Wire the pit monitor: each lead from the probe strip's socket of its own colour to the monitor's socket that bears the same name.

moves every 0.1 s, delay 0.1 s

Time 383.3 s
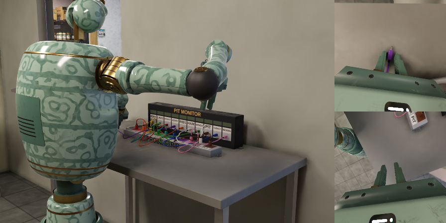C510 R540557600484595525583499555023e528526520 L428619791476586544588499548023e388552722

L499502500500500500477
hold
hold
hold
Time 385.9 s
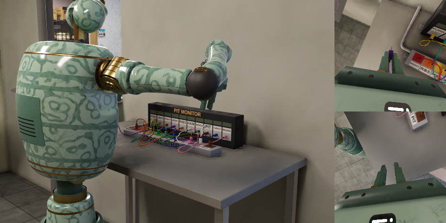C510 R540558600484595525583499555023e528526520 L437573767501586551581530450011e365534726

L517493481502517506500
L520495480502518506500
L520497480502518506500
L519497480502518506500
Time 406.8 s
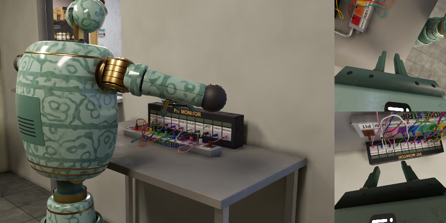C510 R525568659543552574413500550060e541542558 L411557725525596485448500415023e330522711

done
